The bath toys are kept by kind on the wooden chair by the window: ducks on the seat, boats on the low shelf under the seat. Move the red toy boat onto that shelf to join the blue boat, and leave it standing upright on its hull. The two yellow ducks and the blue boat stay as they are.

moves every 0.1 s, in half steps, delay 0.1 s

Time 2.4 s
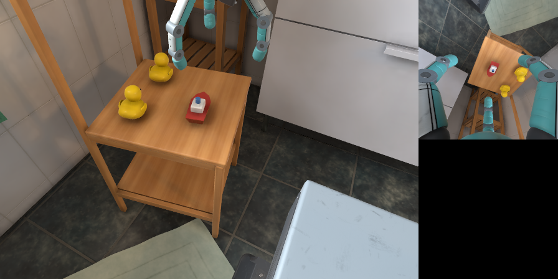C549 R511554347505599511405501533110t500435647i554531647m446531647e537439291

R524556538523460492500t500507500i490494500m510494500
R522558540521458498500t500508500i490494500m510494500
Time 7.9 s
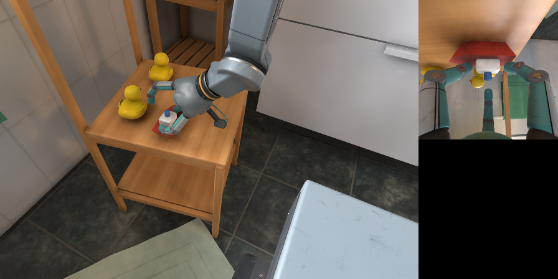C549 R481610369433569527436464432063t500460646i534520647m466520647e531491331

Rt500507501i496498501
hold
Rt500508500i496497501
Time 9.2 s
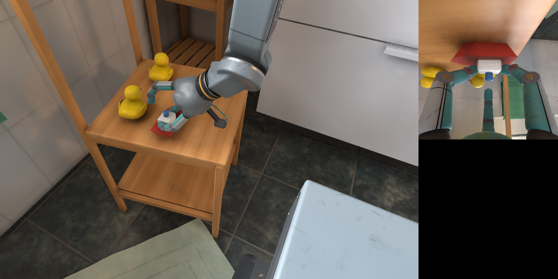C549 R481610369433569527436464432050t500472647i526517648m466520647e531491331

hold
R507480496
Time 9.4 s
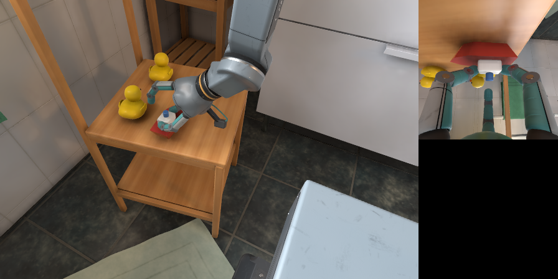C549 R481610369433569527436464432049t500473647i526518649m466520647e531491331

R514464494
R524456490
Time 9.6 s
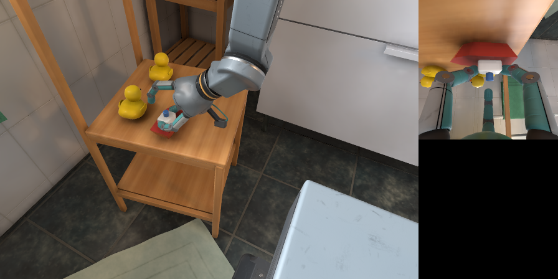C549 R482608369433569527436464432049t500473647i526518649m466520647e532489331

R526462489
R521474492
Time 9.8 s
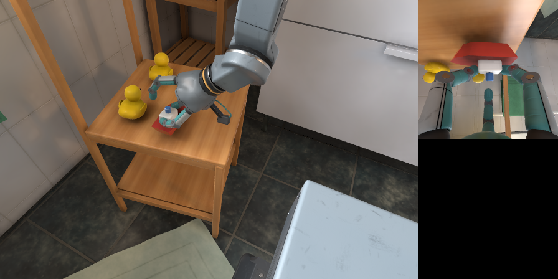C549 R484605368433569527436464432049t500473647i526518649m466520647e533486330

R512484495
hold
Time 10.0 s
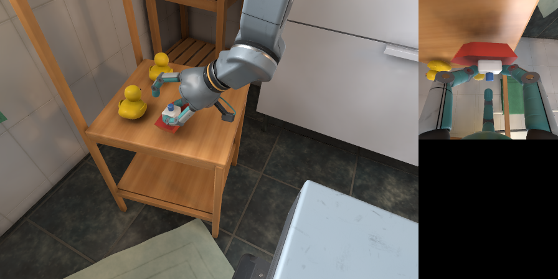C549 R485603368433569527436464432049t500473647i526518649m466520647e535484330

hold
hold
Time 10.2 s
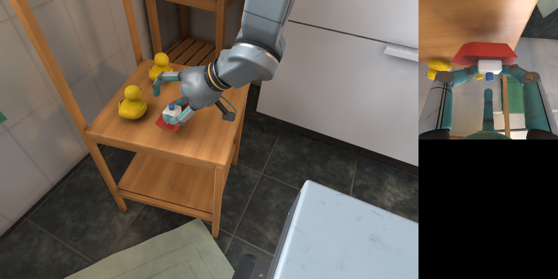C549 R485603367433569527436464432049t500473647i526518649m466520647e535484330

R520498496
R544498492500502500500
R576496489
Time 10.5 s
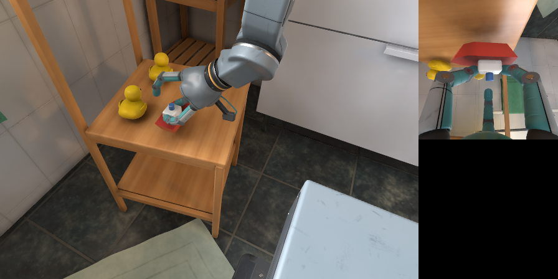C549 R487603367433569527436464432049t500473647i526518649m466520647e536484330

R600494488500504500500
R620494483
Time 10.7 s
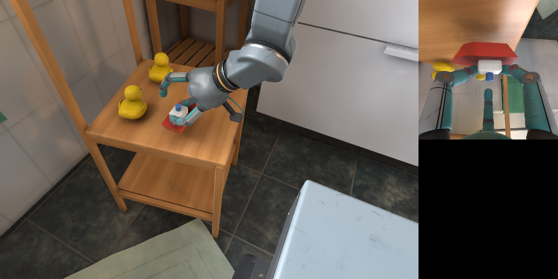C549 R493603366433569527435464433049t500473647i526518649m466520647e542483331

R631494480500504500500
R637494480500504500500
